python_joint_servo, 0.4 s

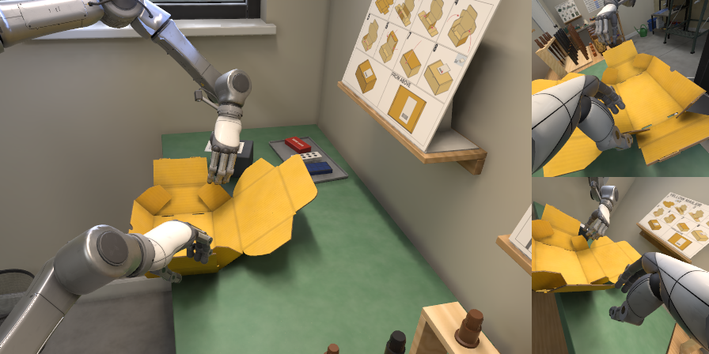R joints 15 65 -46 139 14 -40 46, 505 -178 941, 30 24 -93, 73 57 38, 35, tips 14 25 134, 25 76 135, 6 77 135, -11 77 131. L joints 95 42 -140 68 5 61 72, 631 176 921, -25 4 -97, 14 99 0, 49, tips 13 -17 134, 25 -82 136, 6 -82 136, -11 -82 131. Torso joints 752. Base. Camera 446 -803 1495, 28 82 -51, 95 -30 3
right.servo_j([0.257, 1.126, -0.796, 2.418, 0.242, -0.707, 0.800])
right.gripper.move(0.035)
right.move_thumb(0.014, 0.025, 0.134)
right.move_index(0.025, 0.076, 0.135)
right.move_middle(0.006, 0.077, 0.135)
right.move_ring(-0.011, 0.077, 0.131)
left.servo_j([1.661, 0.739, -2.442, 1.184, 0.086, 1.067, 1.260])
left.gripper.move(0.049)
left.move_thumb(0.013, -0.017, 0.134)
left.move_index(0.025, -0.082, 0.136)
left.move_middle(0.006, -0.082, 0.136)
left.move_ring(-0.011, -0.082, 0.131)
torso.move(0.752)
base.move(0.000, 0.000, 0.000)

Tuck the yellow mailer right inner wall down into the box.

right.servo_j([0.231, 1.096, -0.804, 2.389, 0.207, -0.696, 0.793])
right.move_index(0.024, 0.076, 0.135)
left.servo_j([1.580, 0.733, -2.366, 1.132, 0.019, 1.058, 1.281])
left.gripper.move(0.032)
left.move_thumb(0.015, -0.027, 0.134)
left.move_index(0.025, -0.074, 0.136)
left.move_middle(0.006, -0.074, 0.136)
left.move_ring(-0.011, -0.074, 0.131)
torso.move(0.754)
